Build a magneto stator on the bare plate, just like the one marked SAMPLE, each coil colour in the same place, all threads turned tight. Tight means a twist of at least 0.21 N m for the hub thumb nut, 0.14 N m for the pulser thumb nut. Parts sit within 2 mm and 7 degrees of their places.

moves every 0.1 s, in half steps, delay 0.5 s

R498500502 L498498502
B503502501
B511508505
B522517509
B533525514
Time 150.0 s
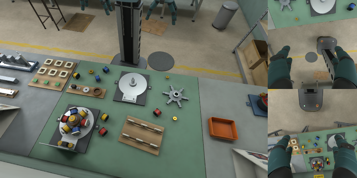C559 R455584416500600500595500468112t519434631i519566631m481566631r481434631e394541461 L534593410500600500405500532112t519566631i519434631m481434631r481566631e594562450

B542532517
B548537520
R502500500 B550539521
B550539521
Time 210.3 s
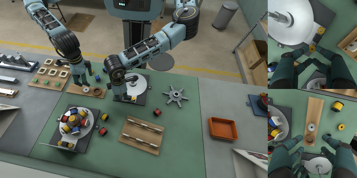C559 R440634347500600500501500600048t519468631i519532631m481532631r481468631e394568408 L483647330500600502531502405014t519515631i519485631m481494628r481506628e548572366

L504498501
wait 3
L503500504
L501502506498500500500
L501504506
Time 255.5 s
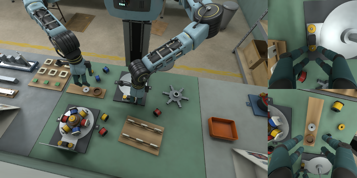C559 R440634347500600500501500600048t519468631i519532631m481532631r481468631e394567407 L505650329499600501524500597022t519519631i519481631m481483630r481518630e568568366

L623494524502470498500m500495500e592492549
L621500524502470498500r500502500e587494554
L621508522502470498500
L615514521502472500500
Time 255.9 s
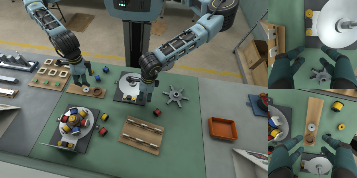C559 R440634347500600500501500600048t519468631i519532631m481532631r481468631e394567407 L517644331499600500514500599052t519535632i519467632m481467632r481533632e579565369

L600522518500474500500
L581530516500480500500
L553534511500486498500
L530532508
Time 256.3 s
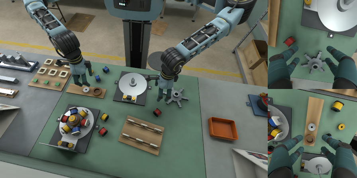C559 R440634347500600500501500600048t519468631i519532631m481532631r481468631e394567407 L539643334499600500495500600073t519545631i519455631m481455631r481545631e599563379

L511522504
L503512504
hold
hold
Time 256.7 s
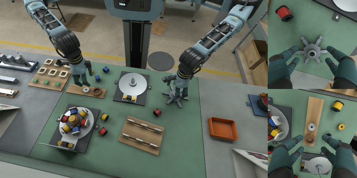C559 R440634347500600500501500600048t519468631i519532631m481532631r481468631e394567407 L556647337499600500481500598073t519545631i519455631m481455631r481545631e609566388

hold
hold
hold
L496498501
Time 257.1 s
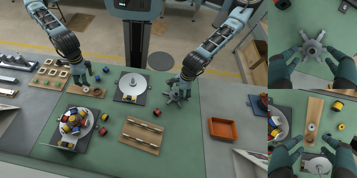C559 R440634347500600500501500600048t519468631i519532631m481532631r481468631e394567407 L558650337500600500479500598073t519545631i519455631m481455631r481545631e609567388

hold
hold
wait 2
L500516502
L502532500500498500500
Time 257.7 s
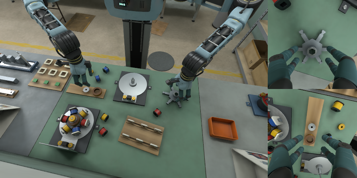C559 R440634347500600500501500600048t519468631i519532631m481532631r481468631e394567407 L558650337500600500479500598073t519545631i519455631m481455631r481545631e609567388

L502544502
L500544502
L500534502
L498522502
L498512502e494500491
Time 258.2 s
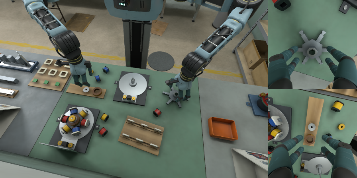C559 R440634347500600500501500600048t519468631i519532631m481532631r481468631e394567407 L558652337500600500479500598073t519545631i519455631m481455631r481545631e608567387

Le494498493
hold
L500500502
hold
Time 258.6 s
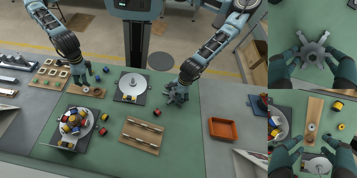C559 R440634347500600500501500600048t519468631i519532631m481532631r481468631e394567407 L558659337500600500478500598073t519545631i519455631m481455631r481545631e607570386

Lt500489500i500512500m500512500r500488500
hold
Lt500489500i500511500m500511500r500489500
Lt500496499
Lt500489499i500518498m500518498r500482498
Lt500483497i500527495m500527495r500473495
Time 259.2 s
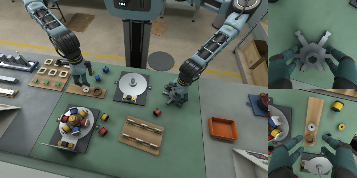C559 R440634347500600500501500600048t519468631i519532631m481532631r481468631e394566407 L558660337500600500478500598073t519545631i519455631m481455631r481545631e606569385

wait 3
L487474507500506500500
L470448512500514500500
L433418522500530500500
L401406535500544500500e470462475
L374404544500556500500
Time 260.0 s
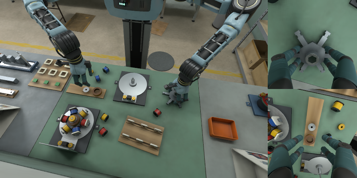C559 R440634347500600500501500600048t519468631i519532631m481532631r481468631e394567407 L558660337500600500478500598060t519538631i519462631m481461631r481538631e606569385

L361412549500564500500
L353422551500566500500
L348436554502568500500e404468442
L344450555500570500500e388474441
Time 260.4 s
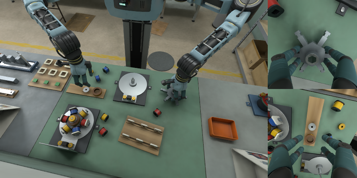C559 R440634347500600500501500600048t519468631i519532631m481532631r481468631e394567407 L550650340500600500491500600060t519538631i519462631m481461631r481538631e605566384

L346466554500570500500e381482447
L363500549500560502500e387504456
L390530539500548502500e403520467
L432552526500530502500e428528478
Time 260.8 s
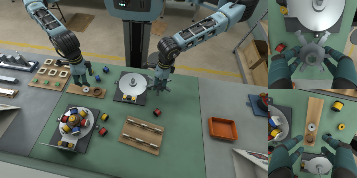C559 R440634347500600500501500600048t519468631i519532631m481532631r481468631e394567407 L526638347500600500527500596060t519538631i519462631m481461631r481538631e594560376

L466554513e461528488
L491538506e480520494
Le498510498
hold
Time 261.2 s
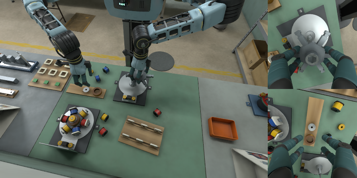C559 R440634347500600500501500600048t519468631i519532631m481532631r481468631e394566407 L505635354501600500557499582060t519538631i519462631m481461631r481538631e579558369

hold
hold
L500496502
hold
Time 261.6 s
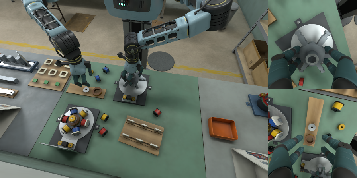C559 R440634347500600500501500600048t519468631i519532631m481532631r481468631e394566407 L499644357501600500564499576060t519538631i519462631m481461631r481538631e570563367

hold
hold
L502496502
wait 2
L501496504
L501498504498500500500
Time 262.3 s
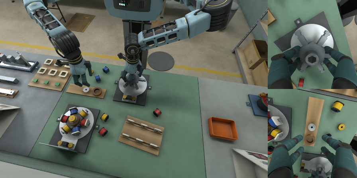C559 R440634347500600500501500600048t519468631i519532631m481532631r481468631e394567407 L499645356500600500564500577060t519538631i519462631m481461631r481538631e570563366

L501502504
L500506502
L500512502
L500518502
L503522504
L503524504
L500520502
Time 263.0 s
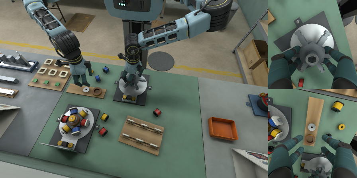C559 R440634347500600500501500600048t519468631i519532631m481532631r481468631e394567407 L499645357500600499564500577060t519538631i519462631m481461631r481538631e570564366

L500514502
L500508502
hold
hold
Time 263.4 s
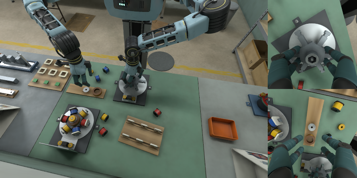C559 R440634347500600500501500600048t519468631i519532631m481532631r481468631e394567407 L499649357500600499564500576060t519538631i519462631m481461631r481538631e569565366

hold
L500500502t500492499i500514498m500513498r500487498
Lt500500501i500499500m500499500r500499500
Lt500502500i500498500m500498500r500502500
